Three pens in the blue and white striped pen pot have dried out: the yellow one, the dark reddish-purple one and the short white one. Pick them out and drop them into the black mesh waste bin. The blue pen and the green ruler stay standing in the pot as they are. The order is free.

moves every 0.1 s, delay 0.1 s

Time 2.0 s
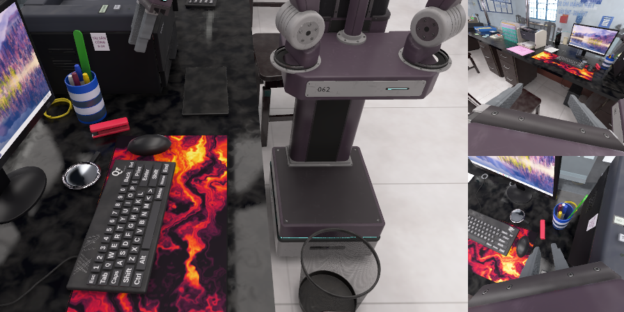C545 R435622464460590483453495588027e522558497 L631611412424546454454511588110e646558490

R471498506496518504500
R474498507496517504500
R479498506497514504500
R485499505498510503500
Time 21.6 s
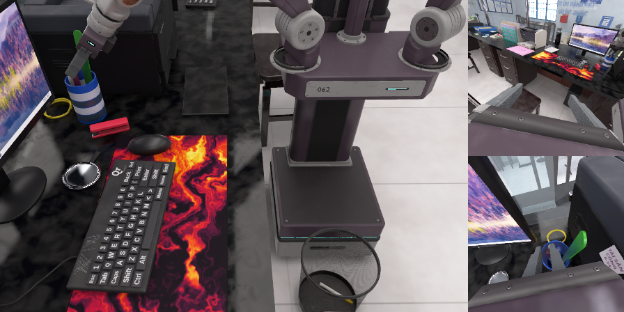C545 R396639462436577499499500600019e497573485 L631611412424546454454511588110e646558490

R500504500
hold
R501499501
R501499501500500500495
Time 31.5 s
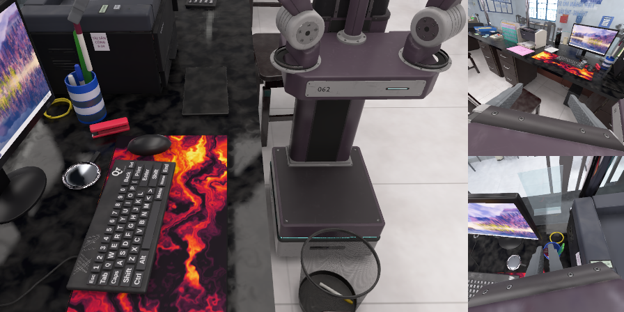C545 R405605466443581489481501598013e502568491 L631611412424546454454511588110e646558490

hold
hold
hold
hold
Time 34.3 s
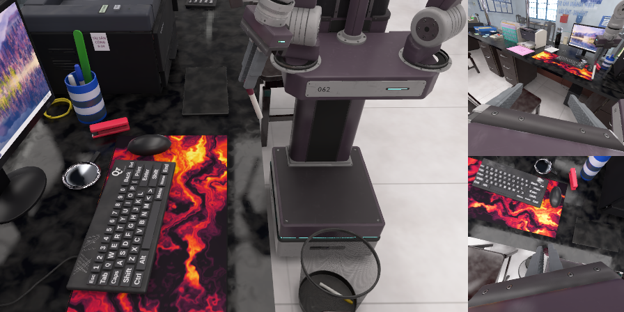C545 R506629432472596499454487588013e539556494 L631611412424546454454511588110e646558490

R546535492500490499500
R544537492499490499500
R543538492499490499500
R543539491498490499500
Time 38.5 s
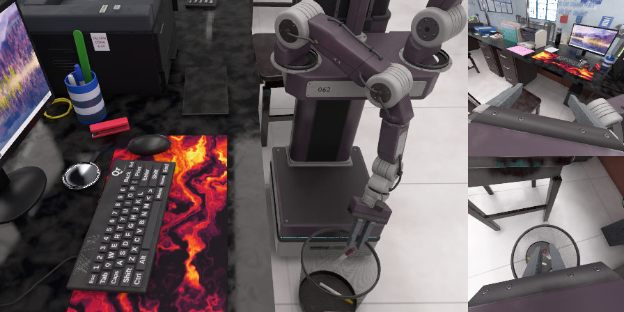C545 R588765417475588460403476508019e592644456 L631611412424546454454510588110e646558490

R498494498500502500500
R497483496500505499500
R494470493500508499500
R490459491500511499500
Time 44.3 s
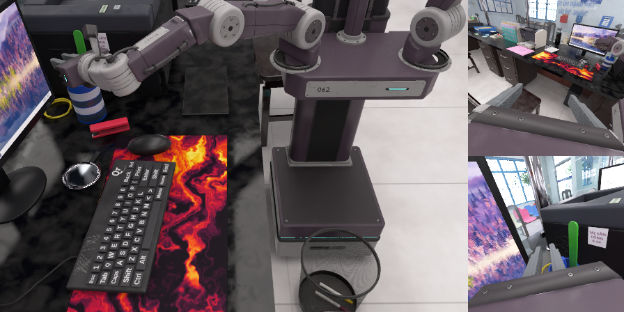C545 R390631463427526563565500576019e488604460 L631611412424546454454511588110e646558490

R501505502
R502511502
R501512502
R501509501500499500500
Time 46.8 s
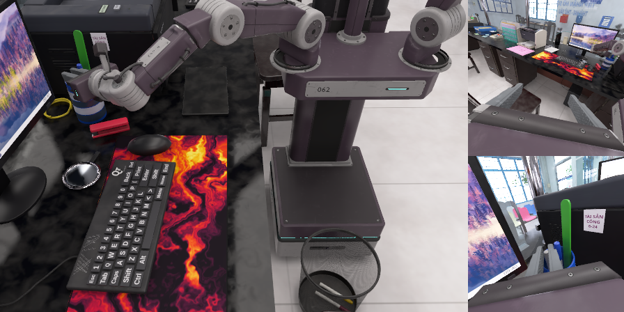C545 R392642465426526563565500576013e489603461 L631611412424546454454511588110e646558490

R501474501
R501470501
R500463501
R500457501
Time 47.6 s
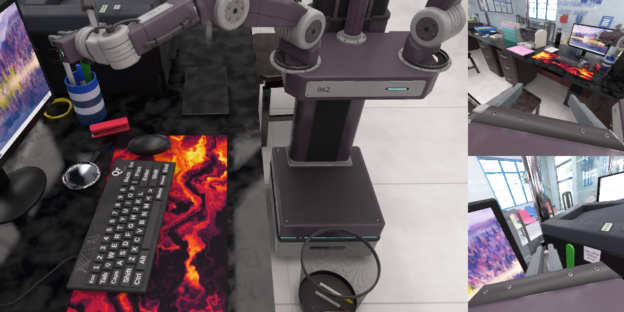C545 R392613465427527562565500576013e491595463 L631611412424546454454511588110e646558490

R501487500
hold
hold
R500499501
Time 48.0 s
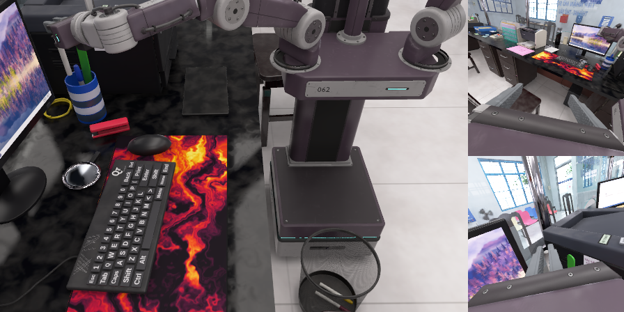C545 R392609465426526563565500576013e491595462 L631611412424546454454511588110e646558490

hold
hold
hold
hold
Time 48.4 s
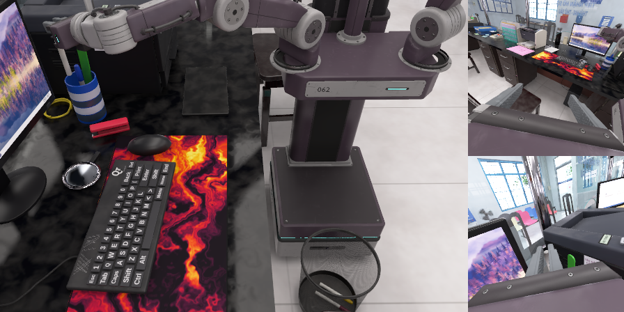C545 R391609465426526563565499576013e491596462 L631611412424546454454511588110e646558490

hold
hold
R508497495497500497500
R516496488494499494500
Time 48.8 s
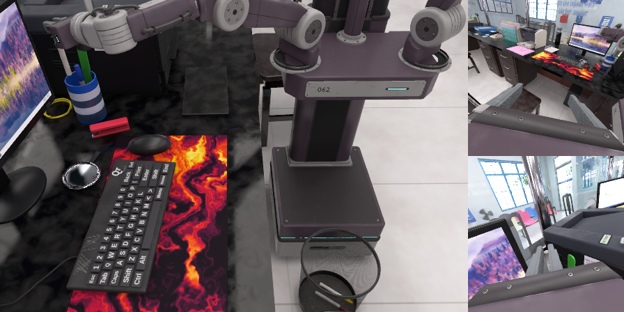C545 R391609465426526563565500576013e491596462 L631611412424546454454511588110e646558490

R528497482492498490500
R539500479491498487500
R548504477490497486500
R552507475490495485500
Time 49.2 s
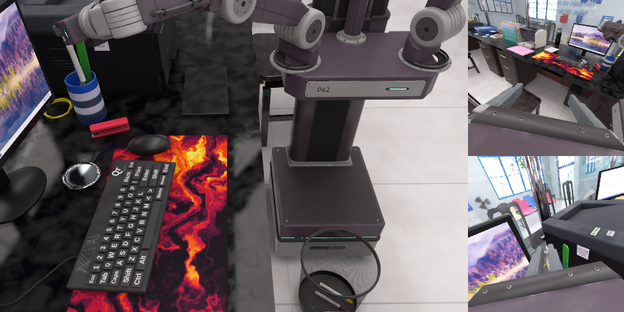C545 R402608458429541557563499578013e496590462 L631611412424546454454511588110e646558490

R554510476491494485500
R554512477492494485500
R554514478493494486500
R554515478493494487500
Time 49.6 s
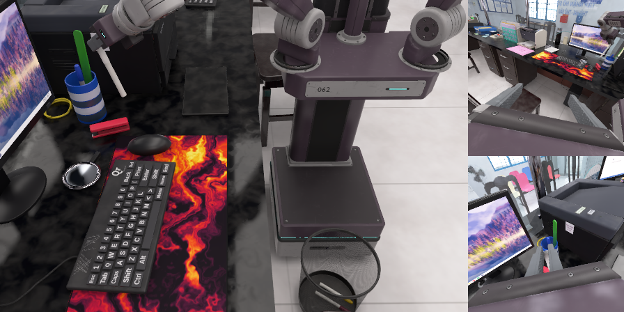C545 R423612447435561545555497583013e509576465 L631611412424546454454511588110e646558490

R554516479494493487500
R554517481495493488500
R554518482495493488500
R554518483495493489500
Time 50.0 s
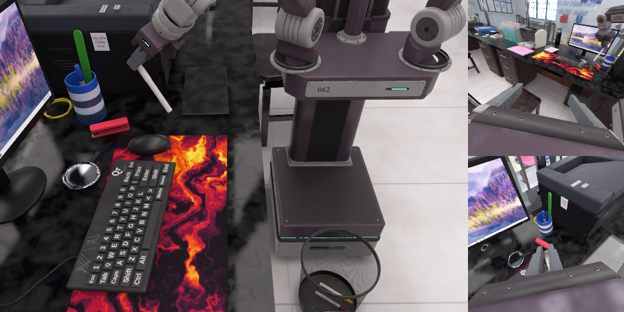C545 R448620437443576532544496590013e522566470 L631611412424546454454511588110e646558490

R553519484496492490500
R552521485497492491500
R551523487497492492500
R551524488497492492500
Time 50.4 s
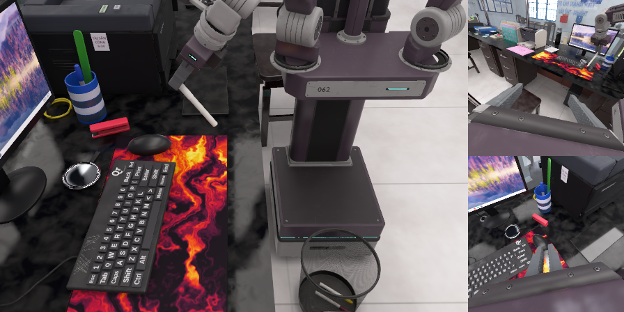C545 R470628430450584522533495594013e530562474 L631611412424546454454511588110e646558490

R550525489497492493500
R549527490498492494500
R547530491498492495500
R546532492498492496500
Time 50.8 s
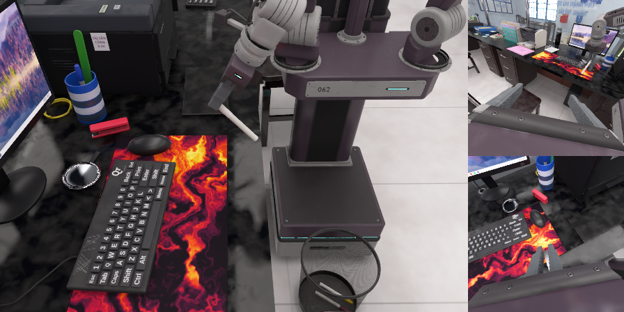C545 R488637426454588514523496597013e534561476 L631611412424546454454511588110e646558490

R545533492498491496500
R544534492498490497500
R542535492498490498500
R541537492497490498500
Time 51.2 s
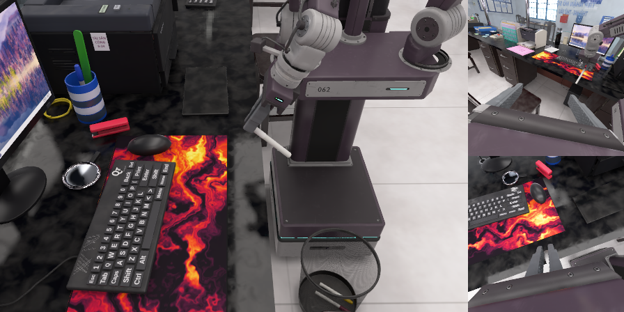C545 R507651423456590506510498600013e540561475 L631611412424546454454511588110e646558490

R541538492497489498500
R540538491498488498500
R540539491499488498500
R539540492499488498500
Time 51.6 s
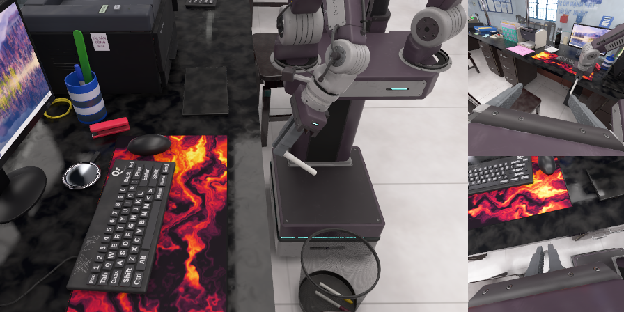C545 R526669418457590496492501600013e549566467 L631611412424546454454511588110e646558490

R538541493498488498500
R538541493499488498500
R537542494500488498500
R536543495500488497500
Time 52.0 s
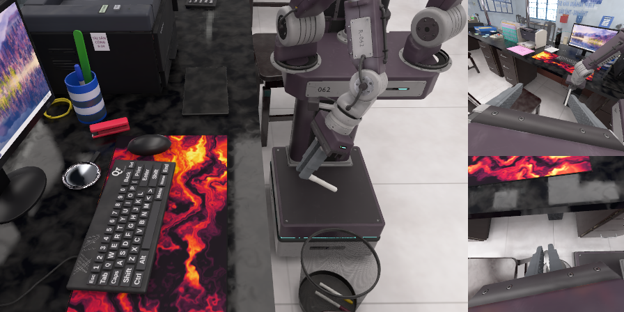C545 R540684415458590489477502597013e556572460 L631611412424546454454511588110e646558490

R535544496500489497500
R534545497500489498500
R532546498500489498500
R530548499501489498500
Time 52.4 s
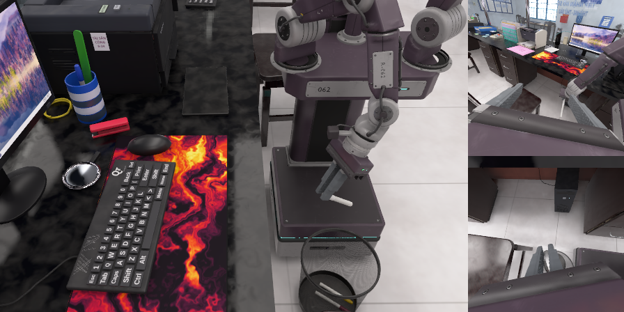C545 R555702413462591483462501593013e567584452 L631611412424546454453511588110e646558490

R527549499501490499500
R524550500500490500500
R522551501500490500500
R519552501500490500500
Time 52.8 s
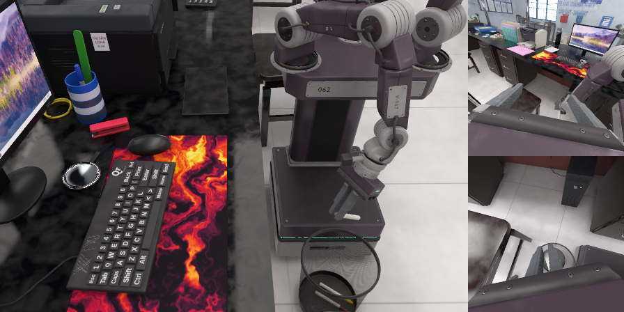C545 R566723413465591480450500586013e578602447 L631611412424546454453511588110e646558490

R516553500499491500500
R513553500498491501500
R509554500497491502500
R505554500497492502500
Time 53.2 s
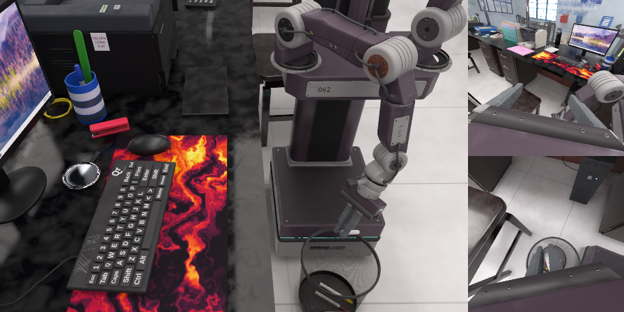C545 R574748413465590474438498578013e586629447 L631611412424546454454510588110e646558490

R503551500497494501500
R501547500497496500500
R500538500
R500527500499498499500
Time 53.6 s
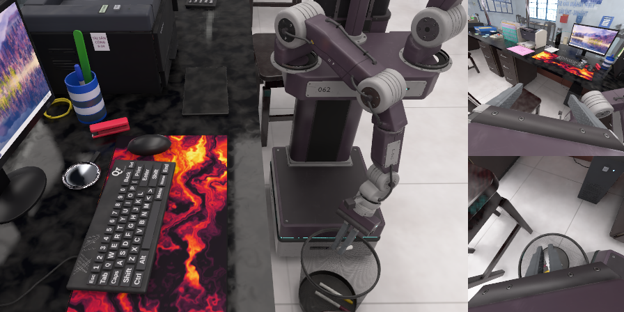C545 R575766413465588469433499574013e585646450 L631611412424546454454510588110e646558490

R500514500
hold
hold
hold
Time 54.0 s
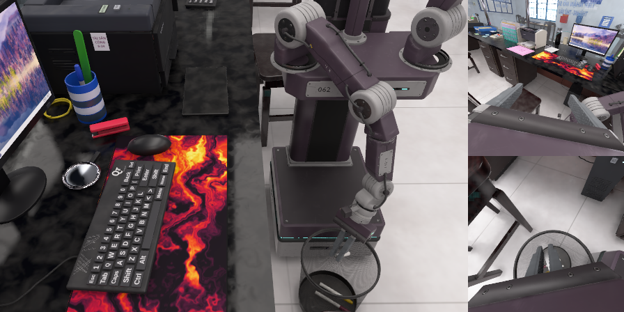C545 R575774413466588468432500573013e584654452 L631611412424546454454510588110e646558490

hold
hold
R499500500
hold
R499500500
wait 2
R500500500500500500512
hold
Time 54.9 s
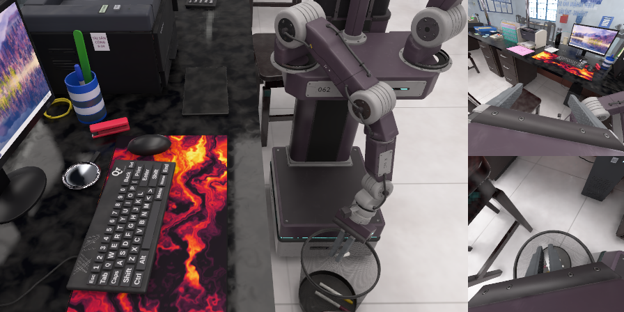C545 R574774413466588468432500573013e583654452 L631611412424546454454510588110e646558490

R499499501
hold
R500497500
R500489500
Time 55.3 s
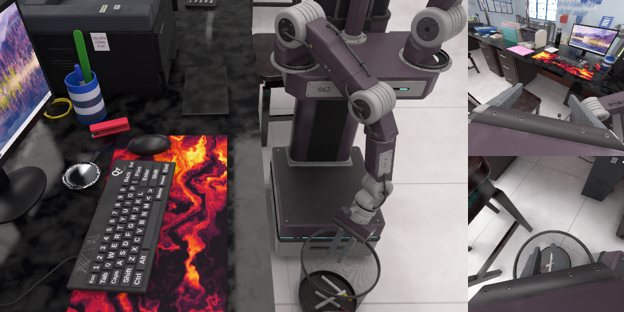C545 R574774413466588468432500573025e584654452 L631611412424546454454510588110e646558490

R500479501500500500506
R500466501501502499500
R499456501502503499510
R497450500502505498500
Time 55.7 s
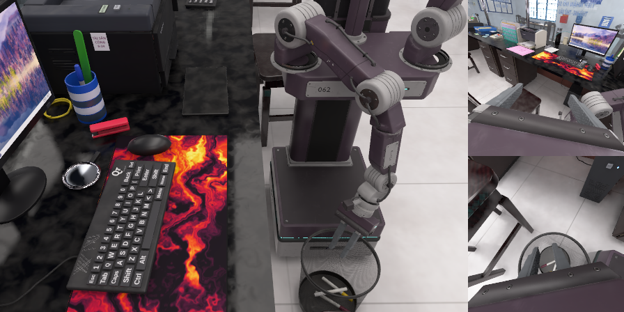C545 R575763413466589469433500574035e585645449 L631611412424546454454510588110e646558490

R495449501503507498504
R493451501503508498500
R491456501502507499500
R491465501501506499500
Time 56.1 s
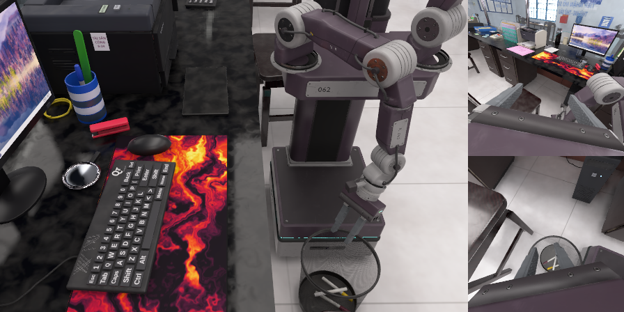C545 R573741413467591475440500580039e583618446 L631611412424546454454510588110e646558490

R493476501
R495487501500502500500
hold
hold
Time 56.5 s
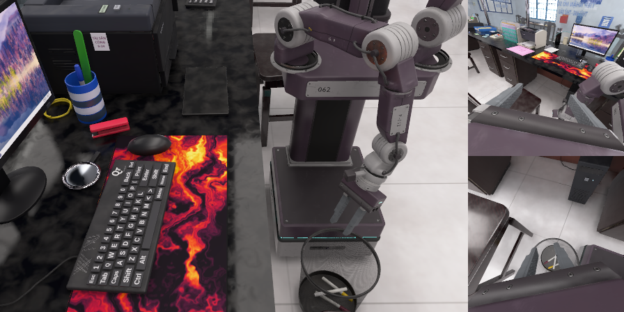C545 R571734413467591476443501582039e581612446 L631611412424546454454510588110e646558490

hold
hold
hold
hold
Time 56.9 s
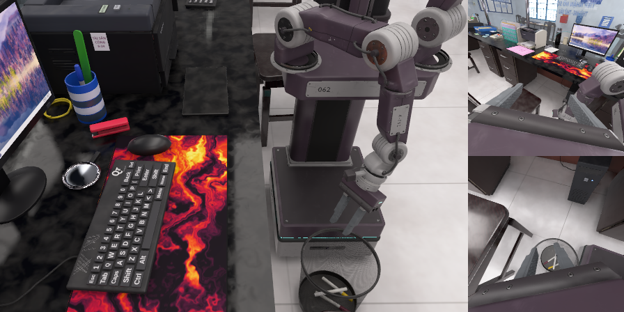C545 R571734413467591477443500582039e581612446 L631611412424546454454510588110e646558490

hold
hold
hold
hold
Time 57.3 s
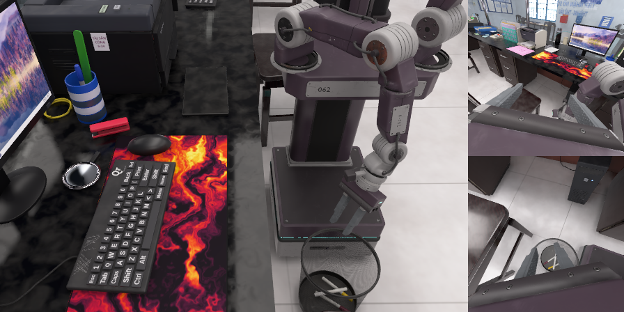C545 R571734413467591477443500582039e581612446 L631611412424546454454510588110e646558490

done
